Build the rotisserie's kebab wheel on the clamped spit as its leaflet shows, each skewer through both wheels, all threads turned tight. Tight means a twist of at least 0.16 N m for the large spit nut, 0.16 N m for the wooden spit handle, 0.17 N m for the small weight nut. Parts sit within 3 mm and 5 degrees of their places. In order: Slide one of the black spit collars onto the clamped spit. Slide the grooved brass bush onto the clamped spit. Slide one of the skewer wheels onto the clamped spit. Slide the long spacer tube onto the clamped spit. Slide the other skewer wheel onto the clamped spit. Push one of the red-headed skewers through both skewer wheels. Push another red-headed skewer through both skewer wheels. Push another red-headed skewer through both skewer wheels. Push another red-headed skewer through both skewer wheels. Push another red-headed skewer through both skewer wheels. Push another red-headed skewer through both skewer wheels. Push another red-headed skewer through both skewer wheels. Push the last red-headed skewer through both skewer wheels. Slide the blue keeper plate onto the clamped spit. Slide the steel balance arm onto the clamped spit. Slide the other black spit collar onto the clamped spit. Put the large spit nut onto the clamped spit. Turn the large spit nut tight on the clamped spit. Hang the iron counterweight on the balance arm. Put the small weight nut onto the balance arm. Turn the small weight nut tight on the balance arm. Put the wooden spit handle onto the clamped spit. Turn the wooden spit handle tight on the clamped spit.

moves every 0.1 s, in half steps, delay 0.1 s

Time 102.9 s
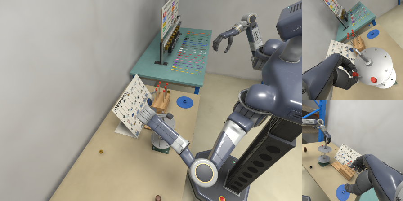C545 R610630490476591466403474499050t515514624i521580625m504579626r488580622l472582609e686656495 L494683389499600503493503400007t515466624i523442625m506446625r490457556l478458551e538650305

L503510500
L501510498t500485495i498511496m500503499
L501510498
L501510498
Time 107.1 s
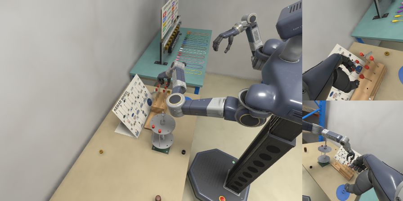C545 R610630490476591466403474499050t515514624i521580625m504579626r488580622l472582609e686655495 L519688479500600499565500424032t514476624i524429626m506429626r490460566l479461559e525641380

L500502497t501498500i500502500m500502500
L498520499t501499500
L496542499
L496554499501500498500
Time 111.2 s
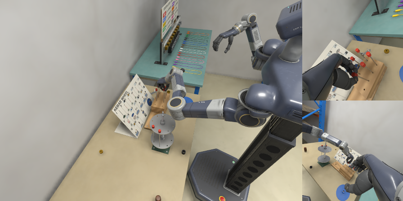C545 R610630490476591465403474499050t515514624i521580625m504579626r488580622l472582609e686656495 L518698480500600500565500424007t516466624i524445625m506444626r490460560l479461554e526646380

L499398489500504500500e484448498
L492400468500514500500e478456473
L483412438498530499500t501485495r500499498l500499499e472470436
L476424412498544499500e471484411
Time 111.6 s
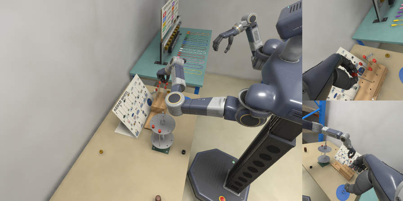C545 R610630490476591465403474499050t515514624i521580625m504579626r488580622l472582609e686655495 L517678477500600501561501421007t516466624i525445625m506444626r490459558l479461553e522636377

L471428398500550500500e477490400
L471432395500552500500r499499499l500499499e486496402
L471434395500554497500e493496415
L473436396500554497500e498492429
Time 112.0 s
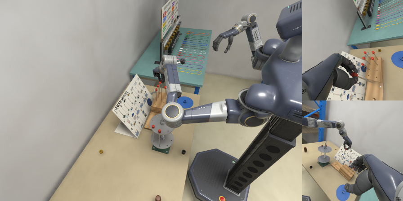C545 R610630490476591466403474499050t515514624i521580625m504579626r488580622l472582609e686656495 L510660454500600500525500403007t516466624i524445625m506444626r490458556l478459551e517633352

L473436396500554500500e501490442
L471438395500554500500e502486453
L469440391498554499500
L471450392498552499500
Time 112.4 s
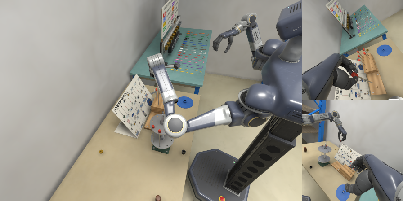C545 R610630490476591465403474499050t515514624i521580625m504579626r488580622l472582609e686656495 L505648434499600500490500401007t516466624i525445625m506444626r490457556l478459551e517631342

L473468399500548497500
L476484412500540497500
L481494431498530499500e504492483
L486500448498522499500e502486484
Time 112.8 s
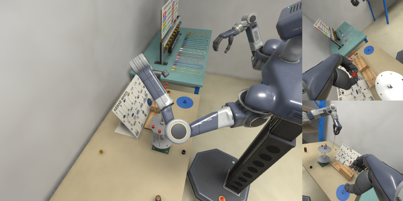C545 R610630490476591466403474499050t515514624i521580625m504579626r488580622l472582609e686656495 L499640413500600501456501410007t516466624i525445625m506444626r490457556l478459551e518630336

L490500458498518499500e504480483
L494500469500512500500e502480484
hold
L501500496
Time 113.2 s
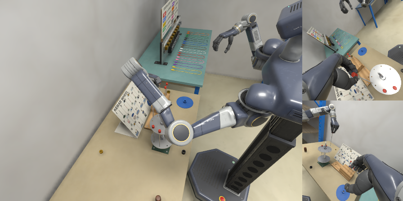C545 R610630490476591466403474499050t515514624i521580625m504579626r488580622l472582609e686655495 L496640404500600500444500417007t516466624i525445625m506444626r490457556l478459551e519626332

hold
hold
Li497508497r500499500l500499500
hold
hold
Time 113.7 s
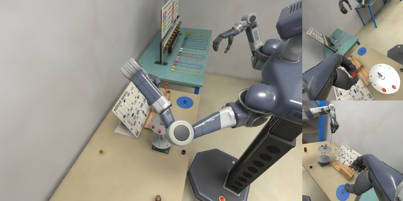C545 R610630490476591466403474499050t515514624i521580625m504579626r488580622l472582609e686656495 L496640404500600500443500418007t516466624i524445625m506444626r490457556l478459551e519626331

L503500500
hold
hold
hold
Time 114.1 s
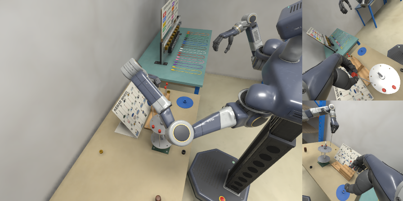C545 R610630490476591466403474499050t515514624i521580625m504579626r488580622l472582609e686656495 L496640404500600500444500417007t515466624i523445625m506444626r490457556l478458551e519626331

L501502496
L499504494
L499506492
L497508490501500498500
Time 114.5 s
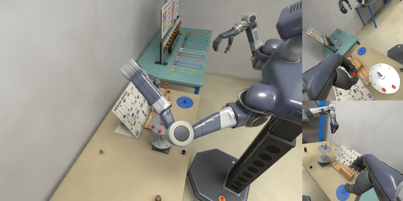C545 R610630490476591466403474499050t515514624i521580625m504579626r488580622l472582609e686656495 L496641403500600500444500417007t515466624i523445625m506444626r490457556l478458551e519626331

L497508490
L498508493503500500500
L498508493503500500500
L498506493
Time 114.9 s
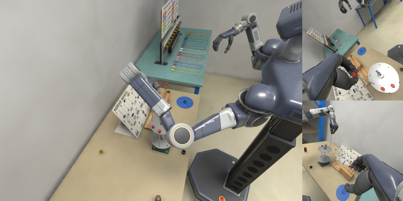C545 R610630490476591466403474499050t515514624i521580625m504579626r488580622l472582609e686656495 L495643402501600502444502417007t515466624i523445625m506444626r490457556l478458551e519628330

L497506490501500498500
L498508493
L501510496
L501510498
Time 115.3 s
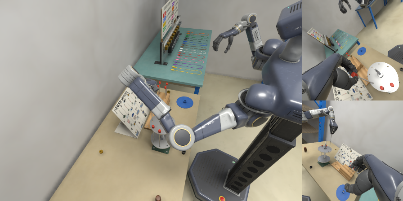C545 R610630490476591466403474499050t515514624i521580625m504579626r488580622l472582609e686656495 L494645401502600502444503418007t515466624i523445625m506444626r490457556l478458551e520629329

L501510498t500485495
L501510498
L502510497
L504510498
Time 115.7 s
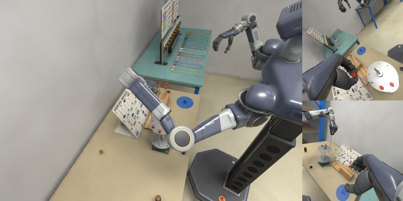C545 R610630490476591466403474499050t515514624i521580625m504579626r488580622l472582609e686656495 L494648401502600502444503418007t515466624i523445625m506443626r490457556l478458551e520631329

L503510500
L501508498
hold
hold
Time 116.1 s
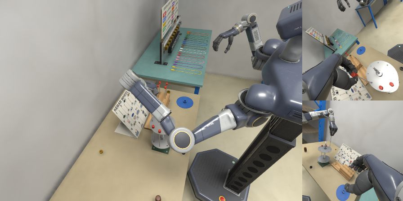C545 R610630490476591466403474499050t515514624i521580625m504579626r488580622l472582609e686656495 L494650401502600502444503418007t515466624i523445625m506443626r490457556l478458551e520633329

hold
L503516500
L503536500e504516495
L501554498e507524491
L501564498
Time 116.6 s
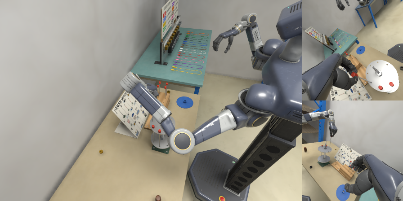C545 R610630490476591466403474499050t515514624i521580625m504579626r488580622l472582609e686656495 L494654401502600502444503417007t515466624i523445625m506443626r490457556l478458551e521635328

L503570500
L502570497
L502566497
L501560498e510526497
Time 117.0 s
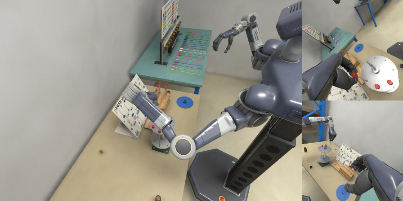C545 R610630490476591466403474499050t515514624i521580625m504579626r488580622l472582609e686656495 L494669401502600502444503418007t515466624i523445625m506443626r490457556l478458551e523643327

L503546500
L501530498
L501514498
hold
